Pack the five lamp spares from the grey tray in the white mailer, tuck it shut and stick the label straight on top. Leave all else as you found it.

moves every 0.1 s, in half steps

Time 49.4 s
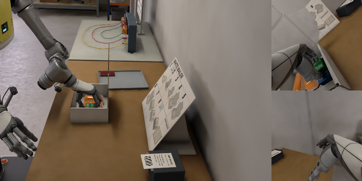C527 R424657451574567494519470406104t509490633i525612635m507613635r489613631e302614450 L456682554513599511401514493039t514478634i525423636m507423635r489422631e402646632

L499498502
Lt500501500i500499500m500499500r500499500
Li500499500m500499500r500499500
Lt500502500i500497500m500497500r500497500
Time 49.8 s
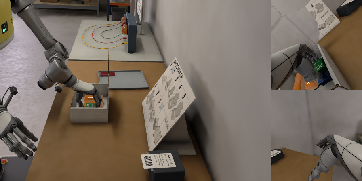C527 R424657451574567494519470406104t509490633i525612635m507613635r489613631e302614450 L456682554513599512401513493042t514480634i525422636m507421635r489421631e402646631

Lt499505500i500493500m500494500r500494500
Li500493500m500494500r500494500
hold
Lr500498500
hold
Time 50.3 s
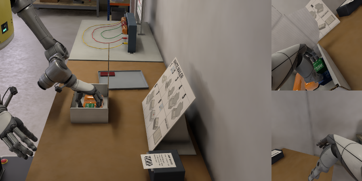C527 R424657451574567494519470406104t509490633i525612635m507613635r489613631e302614450 L456682554513599512401513493054t513484634i525414636m507415635r489414631e402646631

hold
hold
L499480502
L496460505
L496438522
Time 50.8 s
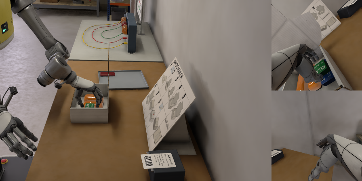C527 R424657451574567494519471406104t509490633i525612635m507613635r489613631e302614450 L456676555513599511401513493054t513485634i525414636m507415635r489414631e403646631

L494428545e516492532
L491446576499500502500e508498559
L488470596498498503500e492506581
L487488608498496503500e479508592
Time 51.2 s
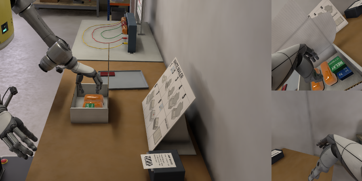C527 R424657451574566494519470406104t509490633i525612635m507613635r489613631e302614450 L454666571511599509401512492054t513485634i525414636m507415635r489414631e403646643

L486494609498496503500e472506594
L486496609499498504500e468502596
L486498609499498504500t500501500i500499500m500498500r500498500e465496596
L487498610498498503500t499504500i500496500m500495500r500495500e462492597
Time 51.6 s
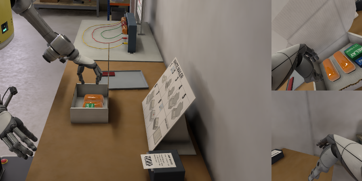C527 R424657451574566494519471406104t509490633i525612635m507613635r489613631e302614450 L452666594509599507401510490055t513485634i525414636m507414635r489413631e396646665

L488498609498498503500t500501500i500499500m500499500r500499500e458488596
L491498608498498503500t500503500i500497500m500497500r500497500e455480594
L496498609498496503500m500499500r500499500e452472594
L501502608498496503500t499505500i500495500m500495500r500495500e452466591
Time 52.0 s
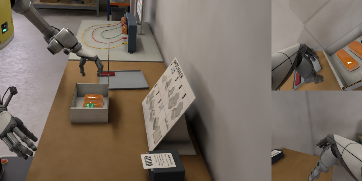C527 R424657451574566494519470406104t509490633i525612635m507613635r489613631e302614450 L450666614507600506401507488061t512488634i525411636m507411635r489410631e386642686

L507504610498498503500t500501500i499498500m500498500r500498500e451460588
L514506608498498503500t499504499i499496499m500496500r500496500e452456584
L518506606498498503500e455452574
L524508605498498503500t499506500i500494500m500494500r500494500e458450566
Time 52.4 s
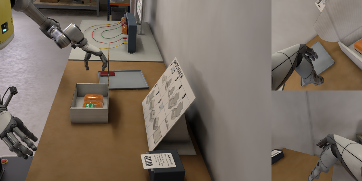C527 R424657451574566494519470406104t509490633i525612635m507613635r489613631e302614450 L454667640503600503401504487070t512492634i524406635m507406635r489406631e376633704

L529510604499496502500t500501500i500499500m500499500r500499500e464450558
L533514602497496500500t500503500i500497500m500497500r500497500e470450550
L536514599496498502500t499505500i500495500m500495500r500495500
L537512598t499509500i500491500m500491500r500491500
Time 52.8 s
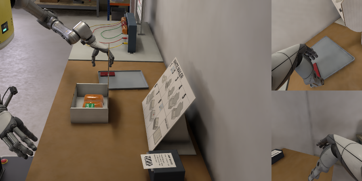C527 R424657451574566494519470406104t509490633i525612635m507613635r489613631e302614450 L461671662501600501401501485081t511498634i525400636m507401635r489400631e369622715

L535512594499498502500t498510500i500491500m500489500r500490500
L526510572499496502500t498510500i500490500m500489500r500491500
L517504548t499507499r500493500
L508500523i500496500r500495500
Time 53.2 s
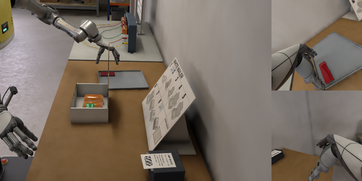C527 R424657451574566494519470406104t509490633i525612635m507613635r489613631e302614450 L467672676499600500401499484104t509509633i525389635m507389635r488389631e367616720

hold
hold
hold
hold
L498500499
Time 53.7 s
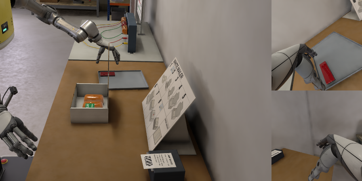C527 R424657451574567494519470406104t509490633i525612635m507613635r489613631e302614450 L467672676500600500401500484104t509509633i525390636m507388635r488387631e367616720

hold
hold
L498498499
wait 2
L500514497
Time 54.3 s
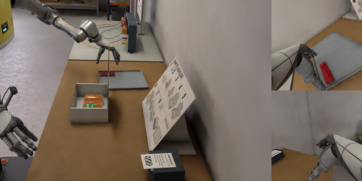C527 R424657451574567494519470406104t509490633i525612635m507613635r489613631e302614450 L467673676500600501401500483104t509509633i525390636m507388635r488387631e367616720

L502530497
L504546495
L504554495e500526483
L500554497
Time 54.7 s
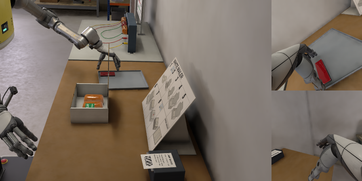C527 R424657451574567494519470406104t509490633i525612635m507613635r489613631e302614450 L468683675499600501401500484104t509510633i525390636m507388635r488387631e367621717

L501546498
L510528503
L519510504
L526500505
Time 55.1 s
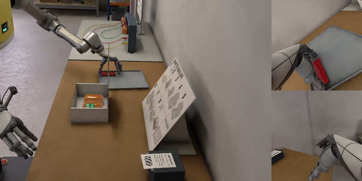C527 R424657451574567494519470406104t509490633i525612635m507613635r489613631e302614450 L471689675500600501401500483104t509510633i525390636m507388635r488387631e369624714

L528500503
L522500504
L515496504
L503486502
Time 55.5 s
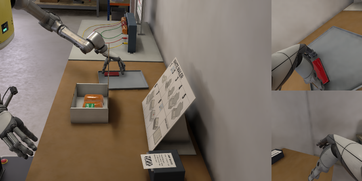C527 R424657451574567494519470406104t509490633i525612635m507613635r489613631e302614450 L476689676500600500401500484104t509510633i525390636m507388635r488387631e373625712

L496476499
L491472498
L491474498
L494484501
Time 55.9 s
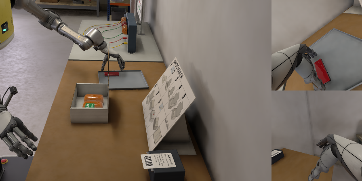C527 R424657451574566494519470406104t509490633i525612635m507613635r489613631e302614450 L474683676500600501401500483104t509510633i525390636m507388635r488387631e372623714

hold
hold
hold
L494504501
L490512503t500499501i500499500m500501500r500502500
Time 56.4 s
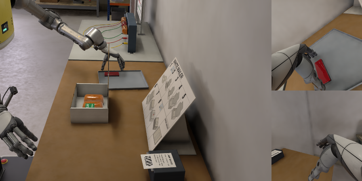C527 R424657451574567494519470406104t509490633i525612635m507613635r489613631e302614450 L474683676500600501401500484104t509510633i525390636m507388635r488387631e372622714

L490524503498502499500
L496530502t500497501r500501500
L497526500500500500500t500499501r500502500
L497518500t500494502i500502501m500501500e502504497
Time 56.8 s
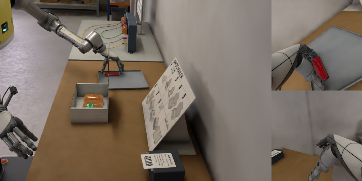C527 R424657451574567494519470406104t509490633i525612635m507613635r489613631e302614450 L473689676500600500401500484102t509508634i525389635m507389635r488389631e370625713

L497508500t500501500i500501500r500501500
Lt500501500m499500500r500501500
Lt499495501i500502500m500502500
Lt500502500i501495499m500501500
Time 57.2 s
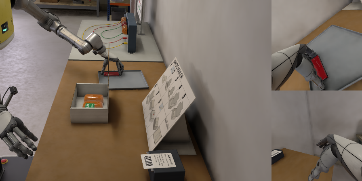C527 R424657451574566494519470406104t509490633i525612635m507613635r489613631e302614450 L473691676500600500401500484097t509506634i524395637m506390635r488391631e370625713

L500500500t500499500i501497499m500504500r500504500
Lt500503499i501500498m500507500r500505500
Lt500503499i500505499m500505500r500505500
Li500505498m500505500r500505500
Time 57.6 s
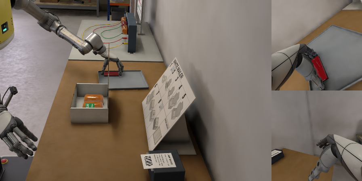C527 R424657451574567494519470406104t509490633i525612635m507613635r489613631e302614450 L473691676500600500401500484094t509507634i525397636m506396635r489396631e371625713

Li500500499m500505500r500505500
Li500502500
Lt500488502i500505501m500502500
Lt501478503i499510501m500503500
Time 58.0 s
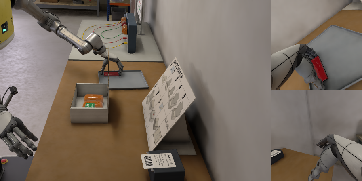C527 R424657451574566494519470406104t509490633i525612635m507613635r489613631e302614450 L473691676500600500401500484091t509508634i525401636m506399635r489400631e371625713

L497498500t501472502i499513500m500506500
Lt500478501i499514500m500507500r500504500
Lt500479501i499516500m500508500
Lt499480501
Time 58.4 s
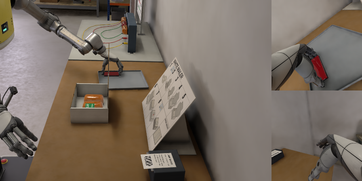C527 R424657451574566494519470406104t509490633i525612635m507613635r489613631e302614450 L473691676500600500401500484085t510501635i525401636m507400635r488403631e370625713

Lt499479501
Lt499479501
L498496499t499479501
L498480499t499479501
L498458499t499479501
L493430490t499479501
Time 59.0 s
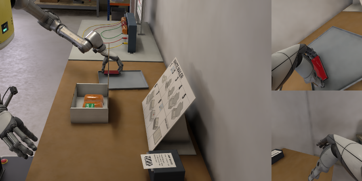C527 R424657451574567494519470406104t509490633i525612635m507613635r489613631e302614450 L473687676500600500401500484085t510502634i525401636m507400635r488404631e371623714

L485414474t499479501
L471424446500502500500t499478501
L457450420t498478501e511502496
L450470407499502502500t498479501
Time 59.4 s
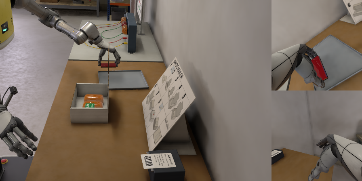C527 R424657451574566494519470406104t509490633i525612635m507613635r489613631e302614450 L468672665501600500401501485085t510502634i525401636m507400635r488404631e372620716

L449478402499502502500t498479501
L448484399500504503500t498479501
L451486398t498479501
L456486395t498479501
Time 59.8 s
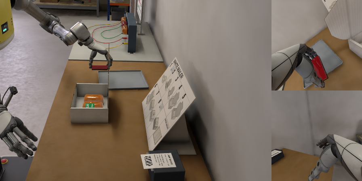C527 R424657451574567494519470406104t509490633i525612635m507613635r489613631e302614450 L457668644500600500401500486085t510502634i525401636m507400635r488404631e375628709

L463488392500502500500t498479501e541544438
L470490390500504500500t498479501e548540429
L478492389t498479501e551542418
L487494388499504502500t497479501e554540411
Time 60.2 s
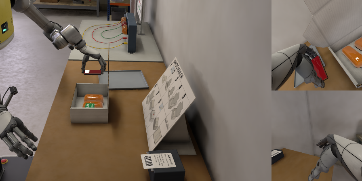C527 R424657451574567494519470406104t509490633i525612635m507613635r489613631e302614450 L452666624501600500401501488085t510502634i525401636m507400635r488404631e384638693

L496496389t497479501e555532406
L500498390t497479501e552526404
L504500391500502500500t497479501e549518402
L509500392500504500500t497479501e546512402
